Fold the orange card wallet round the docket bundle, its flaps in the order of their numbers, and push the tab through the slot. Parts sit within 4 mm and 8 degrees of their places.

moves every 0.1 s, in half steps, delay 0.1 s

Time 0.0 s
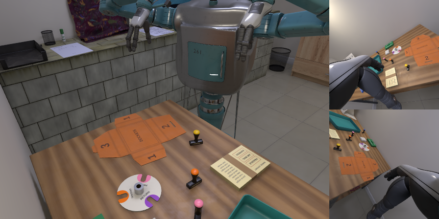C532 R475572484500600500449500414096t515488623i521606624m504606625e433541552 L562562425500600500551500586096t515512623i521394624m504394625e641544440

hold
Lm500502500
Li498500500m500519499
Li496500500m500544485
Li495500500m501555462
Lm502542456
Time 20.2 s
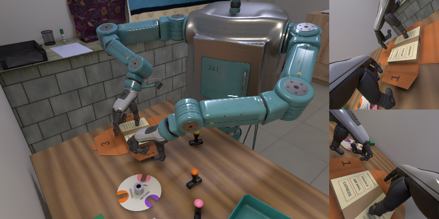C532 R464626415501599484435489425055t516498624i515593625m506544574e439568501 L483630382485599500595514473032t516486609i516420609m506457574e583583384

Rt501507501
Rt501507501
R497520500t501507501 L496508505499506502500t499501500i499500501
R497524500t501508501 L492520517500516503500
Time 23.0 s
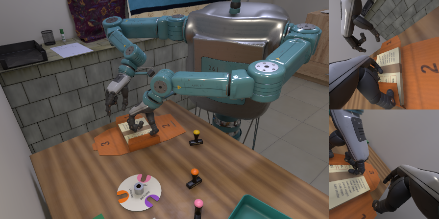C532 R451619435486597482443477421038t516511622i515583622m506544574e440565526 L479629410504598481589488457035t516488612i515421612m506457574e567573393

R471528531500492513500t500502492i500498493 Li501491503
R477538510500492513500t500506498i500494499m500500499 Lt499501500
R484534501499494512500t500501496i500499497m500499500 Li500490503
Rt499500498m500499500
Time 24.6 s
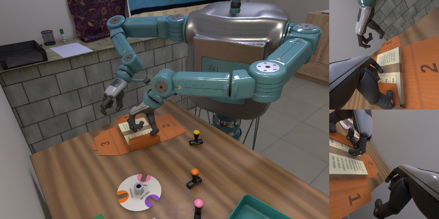C532 R445626440476595480452471417036t515512612i516582613m506544574e443566536 L479629410503598482590489457036t514489612i516419613m506457574e568573392

R498504499 Li500485502
R498518499
R497534500500498500500 Lt499499500
R498542499498492499500 Li500490502
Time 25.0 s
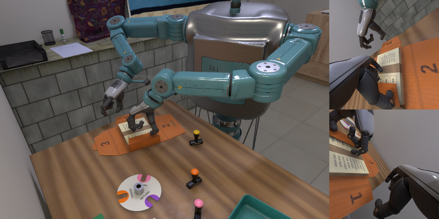C532 R445629440476595480452470417036t515512612i516582613m506544574e443567536 L479629410503598482590490457039t514489612i515414613m506457574e568573392

R502540497497488498500
R510526490495482496500 Li500493503
R516510482498476496500 Li501495503
R519494482502470494500 Lt501500500
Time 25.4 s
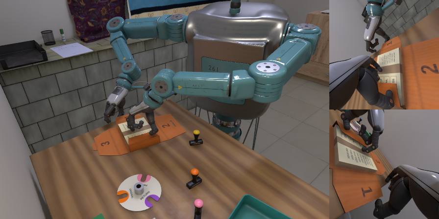C532 R447635439480595475461469413036t515512612i516582613m506544574e443568536 L479629411502598482590490457039t513488612i514411614m506457574e568573392

R521484486506464489500 Li502499502
R523482487507462485500 Li502500502
R524484486507464485500t501500500 Lt501500500i502501502
R514490488505476491500 Lt501500500i502503502
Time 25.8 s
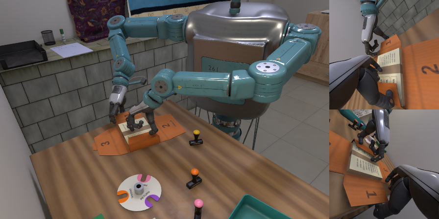C532 R452632436494597476482475405037t514512612i516582613m506544574e444567537 L478629411502598482590490457039t514488612i514411614m506457574e568573392

Li503504502
Rt501500499 Lt501500500i503505502
R500502500 Li503506502
R501502498t501498502i500502503 Lt501500500i503507502
R510498487502492497500t501498503e492490481 Li503508502
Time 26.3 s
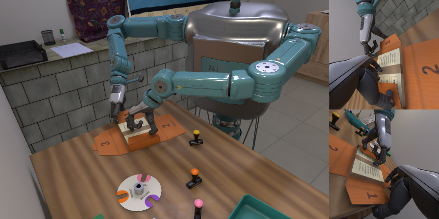C532 R454631435499597477489477403037t515511612i515582613m506544574e444566537 L478629411502598482590490457039t515488612i514412614m506457574e568573392

R518492471505482494500t501498504e487488467 Li503508502
R514478463507478491500t501497506i500503505e486488459 Li503509502
R509468462511478489500t501502504i500501503
R506460457511480489500t501501507i500501507 Li503506501
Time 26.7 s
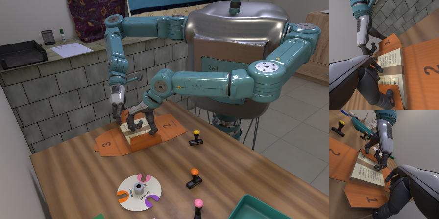C532 R457629431505598480498480402045t515505616i515585617m506544574e442564531 L478629411502598482590490457037t515488612i515417614m506457574e567573393

R507460452510480487500t500504505i500501502 Li503505501
R512470451511476486500t500503505i500506505
R520482452514472485500t501507502i500503502
R524498450515470484500t499502502i500507503
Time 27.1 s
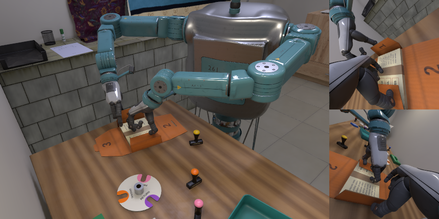C532 R459621422516598490513488402047t516505623i515589623m506544574e439560520 L478629411503598482590490457035t515488612i516419613m506457574e567573393

R525512451515470484500t500502500i500500501 Li501502502
R525526464515468491500t500494500i500505500 Li501501502
R523534477511470499500t503495500i500503500
R514528488507480501500t502496500 Li500500502
